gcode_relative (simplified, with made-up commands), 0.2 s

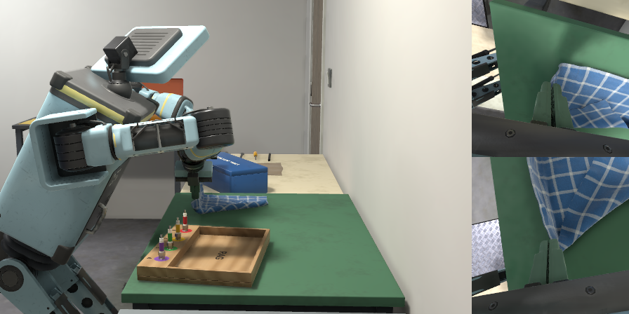R 312 182 67, -1 50 -86, 100 1 -1, 1. L 308 414 66, 0 -35 -94, 100 0 -1, 2. Base. Camera 506 -1806 557, -3 98 -18, 100 3 0

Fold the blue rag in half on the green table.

T1 G91 G1 X0.8 Y-0.1 Z1.1 A0.0 B0.0 C0.0 S0.0
T2 G91 G1 X0.9 Y-0.2 Z1.3 A0.0 B0.0 C0.0 S5.3
